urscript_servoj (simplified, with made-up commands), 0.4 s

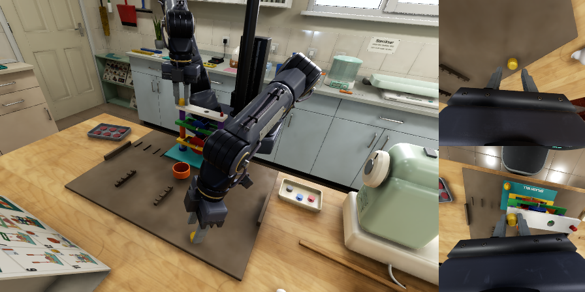R joints -33 17 0 97 -17 78 23, 385 -74 224, 0 0 -100, -26 96 0, 23. L joints 0 58 9 52 -20 61 -35, 682 153 54, 18 -18 -97, 71 71 0, 42. Torso joints 502. Base. Camera 935 299 491, -77 -31 -56, -42 90 7
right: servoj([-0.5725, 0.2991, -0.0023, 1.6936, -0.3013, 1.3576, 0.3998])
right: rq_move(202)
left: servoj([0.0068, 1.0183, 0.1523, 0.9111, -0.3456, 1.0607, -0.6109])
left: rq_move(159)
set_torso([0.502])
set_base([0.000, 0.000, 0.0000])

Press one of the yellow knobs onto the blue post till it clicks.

right: servoj([-0.5698, 0.2965, -0.0017, 1.6965, -0.2954, 1.3531, 0.3968])
right: rq_move(255)
left: servoj([0.0224, 1.0515, 0.1462, 0.9313, -0.3496, 1.0045, -0.6152])
set_base([0.000, 0.000, 0.0005])
